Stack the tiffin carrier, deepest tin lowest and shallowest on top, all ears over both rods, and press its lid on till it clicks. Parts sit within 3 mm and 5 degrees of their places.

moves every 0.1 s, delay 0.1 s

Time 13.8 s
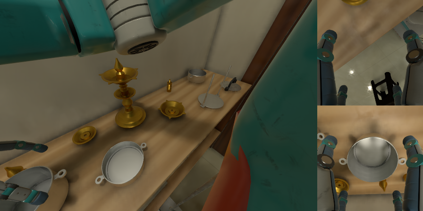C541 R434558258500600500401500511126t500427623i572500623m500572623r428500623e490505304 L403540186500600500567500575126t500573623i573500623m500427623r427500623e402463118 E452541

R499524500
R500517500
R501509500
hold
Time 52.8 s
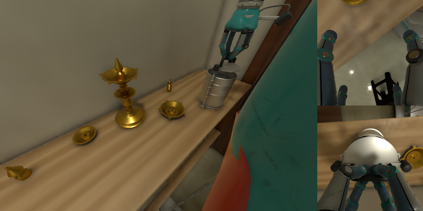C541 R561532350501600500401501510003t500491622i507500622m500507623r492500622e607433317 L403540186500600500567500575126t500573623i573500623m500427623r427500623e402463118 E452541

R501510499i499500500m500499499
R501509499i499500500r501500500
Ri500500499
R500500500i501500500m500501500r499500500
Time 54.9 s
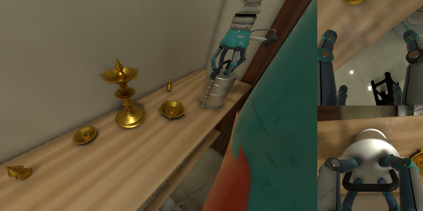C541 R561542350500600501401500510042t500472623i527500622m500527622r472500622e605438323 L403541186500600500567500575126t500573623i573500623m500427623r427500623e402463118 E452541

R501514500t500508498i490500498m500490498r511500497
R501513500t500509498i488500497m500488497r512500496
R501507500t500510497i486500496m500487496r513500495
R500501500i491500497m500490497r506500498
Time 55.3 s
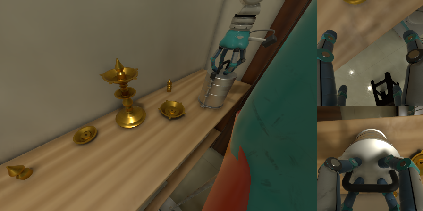C541 R561542350501600501401501510034t500474621i520500620m500522620r481500620e605438324 L403541186500600500567500575126t500573623i573500623m500427623r427500623e402463118 E452541

R497495500t500505500i498500500m500497500r501500501
R498491500t500493503i512500505m500512505r488500505
R500492499
Rt500493502m500510503
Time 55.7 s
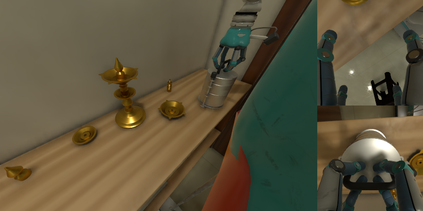C541 R561541350501600500401501510025t500479621i517500620m500517620r483500620e606437322 L403540186500600500567500575126t500573623i573500623m500427623r427500623e402463118 E452541

Ri505500501
hold
R500497500t500496500i505500500m500504500r495500500
R501488500t500488500i512500500m500512500r487500500
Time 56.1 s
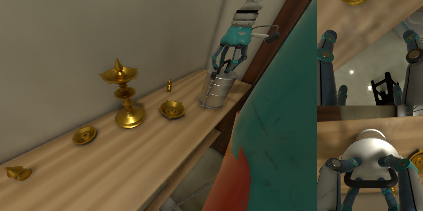C541 R561540350500600500401500510041t500472623i527500623m500527623r473500623e606437322 L403540186500600500567500575126t500573623i573500623m500427623r427500623e402463118 E452541

R501477500t500480500i520500500m500520500r480500500
R500467500t500475500i526500500m500526500r474500500
R502460501t500476500i528500500m500528500r472500500e507486478
R511461507t500472499i525500500m500525500r475500500
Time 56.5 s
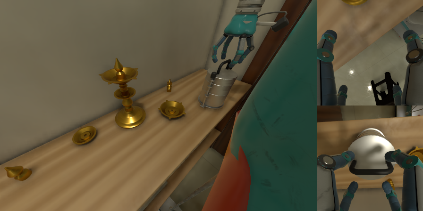C541 R561529350500600501401500510085t500450624i548500624m500548624r451500624e608430314 L403540186500600500567500575126t500573623i573500623m500427623r427500623e402463118 E452541

R522467514t500481500i520500499m500520499r480500499
R531478519t500488499
R537488522t500497499
R536493522
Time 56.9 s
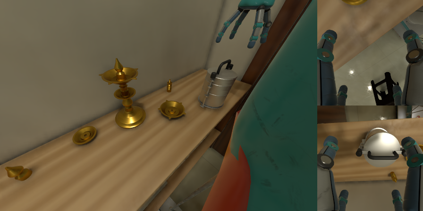C541 R572517357500600500401500510126t500427623i572500623m500572623r428500623e610427306 L403541186500600500567500575126t500573623i573500623m500427623r427500623e402463118 E452541

R531494520500501500500
R523496515
R515497509500500500500
R507498504
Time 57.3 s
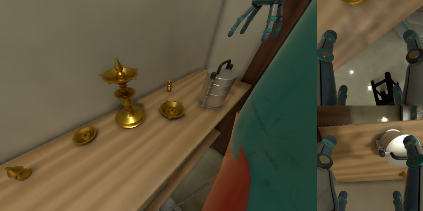C541 R583515364500600500401500511126t500427623i573500623m500573623r427500623e611428306 L403541186500600500567500575126t500573623i573500623m500427623r427500623e402463118 E452541

R503499501
hold
hold
hold
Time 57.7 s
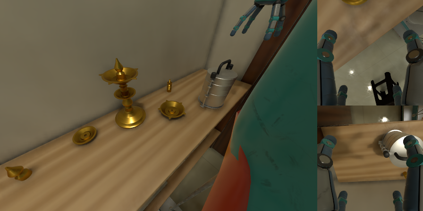C541 R585515365500600500401500511126t500427623i573500623m500573623r427500623e611428306 L403541186500600500567500575126t500573623i573500623m500427623r427500623e402463118 E452541

hold
hold
hold
hold
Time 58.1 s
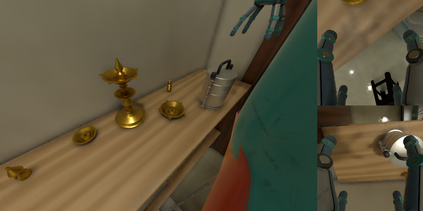C541 R585515365500600500401500511126t500427623i573500623m500573623r427500623e611428306 L403541186500600500567500575126t500573623i573500623m500427623r427500623e402463118 E452541

hold
hold
hold
hold
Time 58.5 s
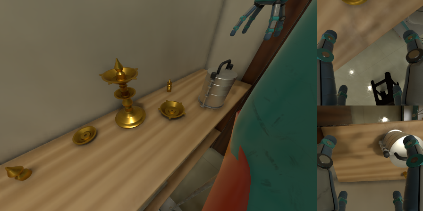C541 R585515365500600500401500511126t500427623i573500623m500573623r427500623e611428306 L403541186500600500567500575126t500573623i573500623m500427623r427500623e402463118 E452541

done
